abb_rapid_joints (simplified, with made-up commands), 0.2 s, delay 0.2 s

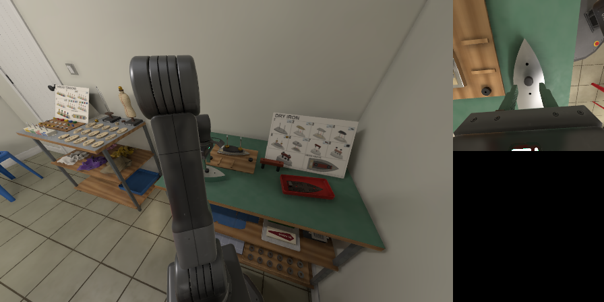R joints 3 27 92 0 61 120, 500 -90 92, 0 0 -100, -84 54 0, 44. Torso joints 346. Camera -85 -25 603, 77 -23 -60, -28 -96 0
MoveAbsJ [3.1,27.1,91.6,-0.2,61.2,120.0], v10, fine, tool0;
g_MoveTo 44.4;
Set_torso [346.4];

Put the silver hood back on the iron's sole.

MoveAbsJ [3.1,29.5,93.5,-0.2,56.9,119.5], v100, fine, tool0;
